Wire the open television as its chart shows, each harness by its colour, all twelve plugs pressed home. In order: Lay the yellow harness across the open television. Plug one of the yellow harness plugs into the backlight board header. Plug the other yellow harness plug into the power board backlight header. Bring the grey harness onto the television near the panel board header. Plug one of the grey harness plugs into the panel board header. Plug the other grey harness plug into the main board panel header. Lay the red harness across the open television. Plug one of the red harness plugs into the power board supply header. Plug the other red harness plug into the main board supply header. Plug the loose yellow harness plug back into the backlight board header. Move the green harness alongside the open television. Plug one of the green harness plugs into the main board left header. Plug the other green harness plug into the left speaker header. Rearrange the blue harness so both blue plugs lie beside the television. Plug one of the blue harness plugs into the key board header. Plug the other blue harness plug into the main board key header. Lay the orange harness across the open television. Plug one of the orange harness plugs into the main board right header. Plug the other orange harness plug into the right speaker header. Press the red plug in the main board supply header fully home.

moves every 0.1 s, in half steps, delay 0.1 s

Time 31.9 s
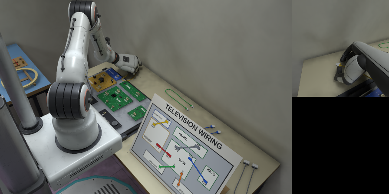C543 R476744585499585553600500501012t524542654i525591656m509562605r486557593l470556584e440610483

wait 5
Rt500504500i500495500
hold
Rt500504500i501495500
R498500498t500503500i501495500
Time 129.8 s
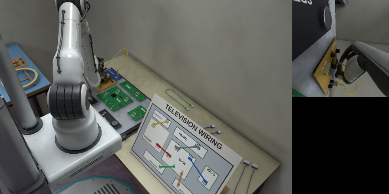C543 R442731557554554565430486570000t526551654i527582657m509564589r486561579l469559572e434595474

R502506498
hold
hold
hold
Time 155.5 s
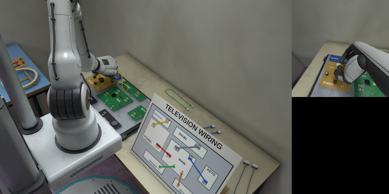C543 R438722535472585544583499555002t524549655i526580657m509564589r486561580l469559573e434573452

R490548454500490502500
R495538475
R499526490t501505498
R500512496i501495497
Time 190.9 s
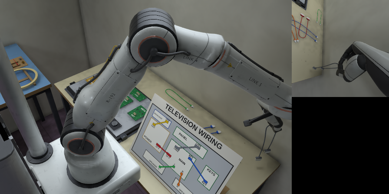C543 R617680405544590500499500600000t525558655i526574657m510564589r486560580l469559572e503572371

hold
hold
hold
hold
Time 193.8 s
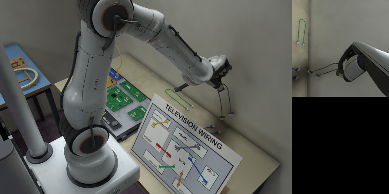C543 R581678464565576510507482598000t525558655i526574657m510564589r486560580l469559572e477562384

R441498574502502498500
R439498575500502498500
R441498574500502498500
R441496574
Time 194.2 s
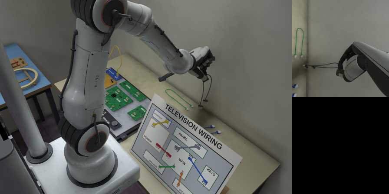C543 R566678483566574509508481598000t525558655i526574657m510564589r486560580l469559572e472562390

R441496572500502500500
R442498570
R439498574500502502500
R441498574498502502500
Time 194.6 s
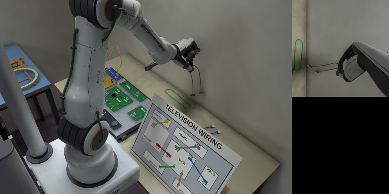C543 R553678500566574507510482598000t525558655i526574657m510564589r486560580l469559572e470564397

R439498575496500504500
R437498575495500506500
R437496573497500506500
R435496575497498508500
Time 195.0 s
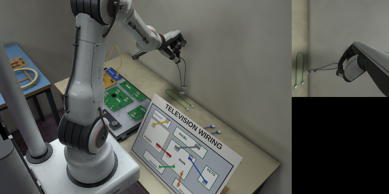C543 R540678515565576504512485598000t525558655i526574657m510564589r486560580l469559572e468566404

R435496575495496507500
R434496579495496509500
R435498577495496509500
R434496579495494511500
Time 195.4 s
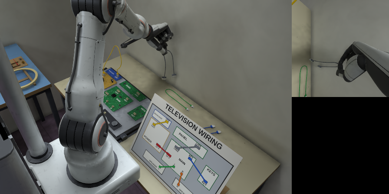C543 R524678535559580501511491599000t525558655i526574657m510564589r486560580l469559572e465572417

R434498579497494512500
R433504575497494512500
R434512565497492512500
R439520553496492514500
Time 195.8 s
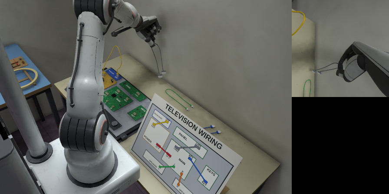C543 R510679550554584499508496600000t525558655i526574657m510564589r486560580l469559572e463577425

R449528538499494512500
R459536521499496510500
R469544504501500510500
R482552486501506508500
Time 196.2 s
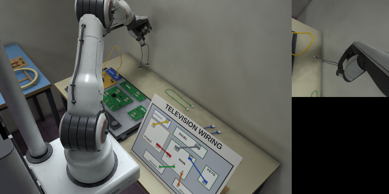C543 R497688560546589498504500600000t525558655i526574657m510564589r486560580l469559572e461585434

R490558469501510506500
R495562453501512508500
R499566441501516508500
R500566432501522508500
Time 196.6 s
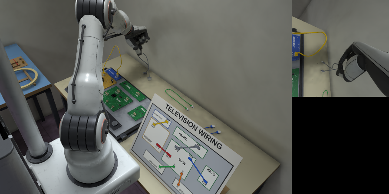C543 R494701553540592495512500599000t525558655i526574657m510564589r486560580l469559572e461586434

R498560427503526510500
R499554423505530511500
R501550426505534513500
R499552425507538513500
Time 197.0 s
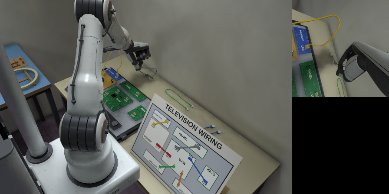C543 R494715537531595491532499595000t525558655i526574657m510564589r486560580l469559572e461584432

R501550426507542513500
R500542432509542513500
R501536438509542513500
R502530444507538511500
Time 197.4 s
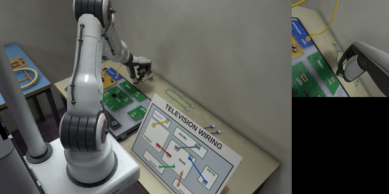C543 R493726522517598490559498581000t525558655i526574657m510564589r486560580l469559572e461583432

R502524450507536509500
R501518460505530507500
R502516466504524504500
R501512476502516504500
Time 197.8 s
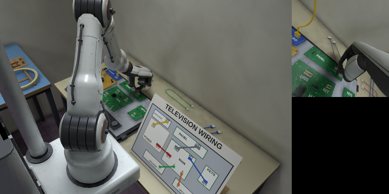C543 R493731513508599492576499565000t525558655i526574657m510564589r486560580l469559572e460583432

R500506484502512502500
R501502488
R501500494
hold
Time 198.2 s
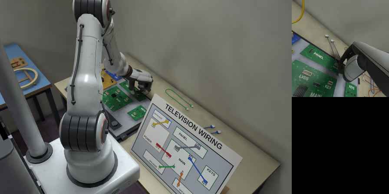C543 R493733510505600494582500557000t525558655i526574657m510564589r486560580l469559572e460583432

hold
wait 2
R500498496
hold
hold
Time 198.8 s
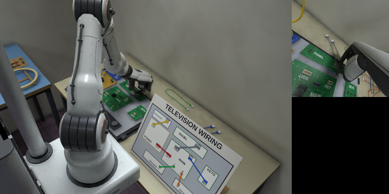C543 R493733509505600493582500558000t525558655i526574657m510564589r486560580l469559572e460583432

hold
R502500498t504525483i506476482m500499501l500500501
R502502498t502508494i502493492m500497505r500499502l501499502
Rt500489500i499513498m499499509r500497509l501498506
R500498498t500481500i498520500m499499509r500497512l501497507
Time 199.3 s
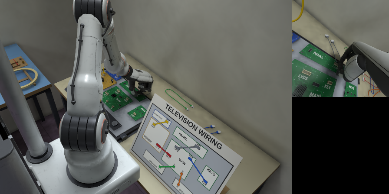C543 R493734509505600493582500558000t525558655i527574657m510563591r486560580l469559573e460584432

R502488500502502500500t499478501i497522501
R503474506504504498500t499488501i498511501m500500503r500500506
R508452521512508497500t500497500i500502500m500500506l500500502
R512436540521514496500t500501500i500498500m500500506l500500502
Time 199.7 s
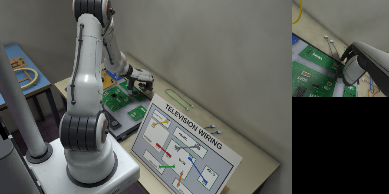C543 R494730511506600496583498556020t524537655i524596656m509562600r486557593l469556580e460581430

R517438558530522497500l501500502
R519450577538530500500l501500502
R520486585541534507500l501500502
R520522589541536513500
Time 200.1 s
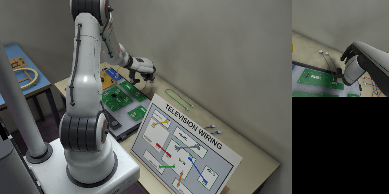C543 R498718527507598519592487537018t524538655i524595656m509562605r486557594l470556583e460583432

R520554587538536517500l500499501
R519570583538534518500
R514576568534530518500
R510568552526522515500
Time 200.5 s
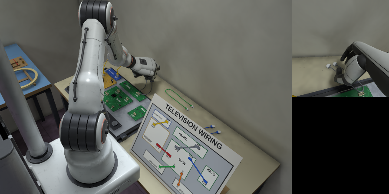C543 R502730547502590543599494509018t524539655i524595656m509562605r486557594l470555584e462600446

R507552529517514510500
R505534513509508505500
R502514502
hold
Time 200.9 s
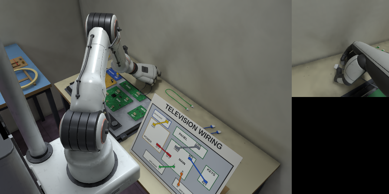C543 R503740554501585553600500499018t524539655i524595656m509562605r486557594l470555584e463609450

hold
hold
R498502500500494500500
R498506504500490500500
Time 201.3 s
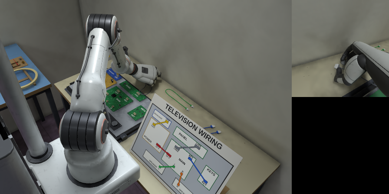C543 R503741554500585553600500499018t524539655i524595656m509562605r486557594l470555584e463609450

R500508504500490500500
R500506504
R498506504
R498506504
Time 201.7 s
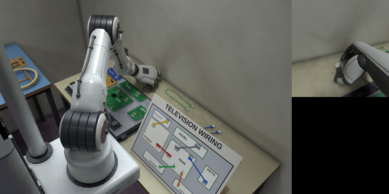C543 R503743555497585552600500505018t524539655i524595656m509562605r486557594l470555584e464610451

R500504504
R500504502
R500504498
R500498498
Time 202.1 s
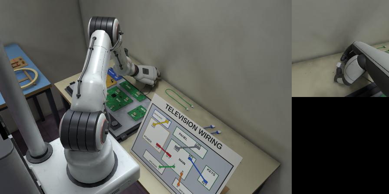C543 R502744556497585553600500505018t524539654i524595656m509562605r486557594l470555584e464612451

hold
hold
R498498496
hold
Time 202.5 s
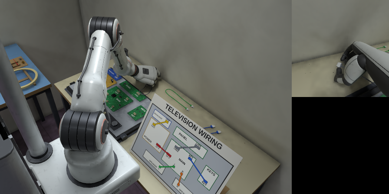C543 R502744556497585552600500505018t524539654i524594656m509562605r486557594l470555584e464612451

hold
Rt500502500i500498500
Rt500505500i500495500
hold
R500500498i501495500
Ri501495500
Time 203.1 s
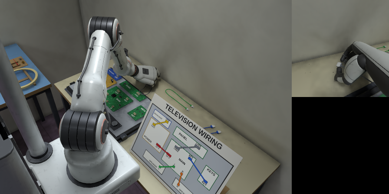C543 R502744556497585552600500505012t524543654i525591656m509562605r486557594l470555584e464612451

Rt500501500i501495500
Rt500502500i500495500
Rt500503500i500495500
Rt500500499i500499500r500500499
Rt500503499i501497498m500500497r500500497l501501498
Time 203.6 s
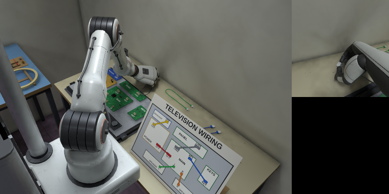C543 R502744556497585552600500505008t525544655i525585657m509562605r486557594l470555584e464612451

Rt500506498i501495497m500499495r500500496l501501496
Ri501494497r500500496
Rt500508498i501493497m500500495r500500496l501501496
Rm500500495r500500496l501501497
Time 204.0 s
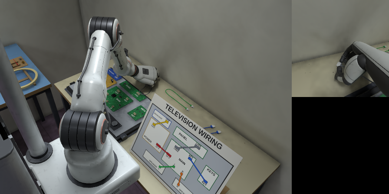C543 R502744556497585552600500505007t525545654i526584656m509561601r486557590l470556580e464612451

Rr500500496l501501497
Rm500500496r500501496l500501497
Rm500500496r500501496l500501497
hold
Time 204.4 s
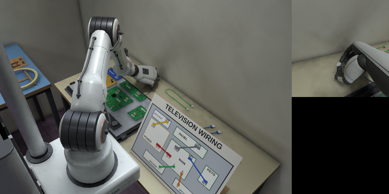C543 R502744556497585552600500505006t525545654i526585656m509561595r486558585l470558576e464612451

R500494498t501507498i501493498m500501496r499501496l500501497
R500486496t501506498i501494498
R501470490502498498500t500504498i500496498m500502498r499501497
R498454480502494498500t500502499i500498499r500502499
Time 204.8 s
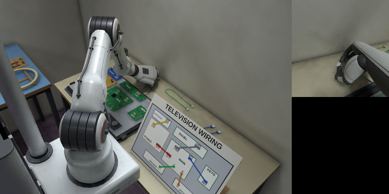C543 R502743556497585552600500505007t525545655i526584657m509562590r486559581l469559573e464609450

R496440463504490496500t500503499m500501502r500501502l500499502
R494436447507484495500m500500504l501499503
R490432432507480495500i500497499r500500502
R489432424506478497500t500504498m500500501
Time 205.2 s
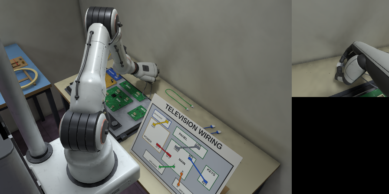C543 R502732549496584555599497512008t525545655i525584657m509563592r486560582l469558574e464599444

R487438418506478497500i501496498m500500499r500501499l500500499
R484448414504476498500t501505498i501495498m500500497r499501498l500501498
R482472411502474500500r499501497
R482498409498474504500m500501497l500501498
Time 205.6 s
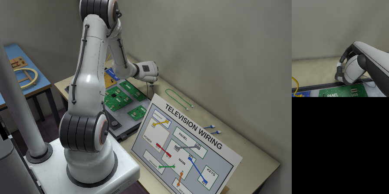C543 R498717529488581557595492531007t525545655i525584657m509563591r486560581l469559574e466580427

R481528417491478507500
R482548427489480507500r500501499
R488554448491486505500
R494550469493492505500
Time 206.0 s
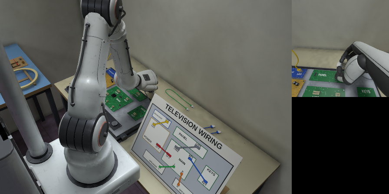C543 R493725512477584549589497546008t525545655i525584657m509564589r486561580l469559572e471579426

R498536484
R501522494t500504498i501497498
R500508498t500503499m500500501l501500501
Rt500502499i500498499m500499503r500499502l501499502
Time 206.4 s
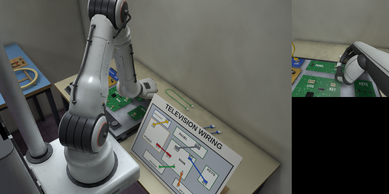C543 R493732510475585547588500548008t525545655i526584657m509564589r486561580l469559572e473582429

Rm500499504r500498504l501498503
Rm500499504l501498503
Rm500499503r500499503l501499503
R493500505
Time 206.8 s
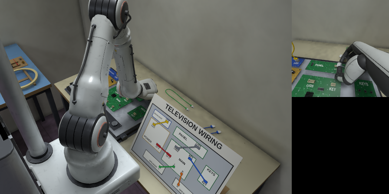C543 R493732510475585547588500548007t525545655i525584657m509563593r486559583l469557575e473583429

R488500513
R491502509m500500502r500500501
hold
R500500498
